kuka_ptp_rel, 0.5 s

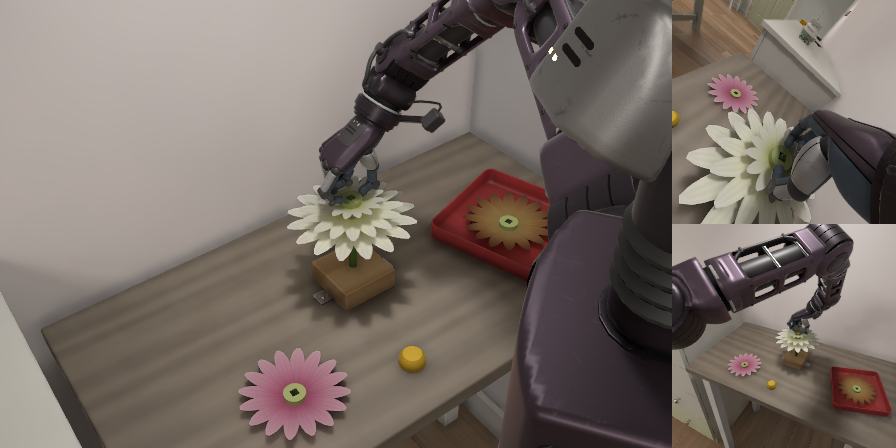R joints -46 117 -9 76 7 48 69, 411 -454 158, -2 2 -100, 64 77 0, 15, tips 14 20 91, 15 57 91, 6 37 57, -8 35 51, -18 33 46. Torso joints 722. Base. Camera 101 328 819, 30 -71 -64, -93 -36 -4

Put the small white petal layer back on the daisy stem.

PTP_REL {A1 -2.23, A2 -0.29, A3 1.64, A4 -0.78, A5 0.30, A6 -0.19, A7 -0.53}
GRIP(12.2)
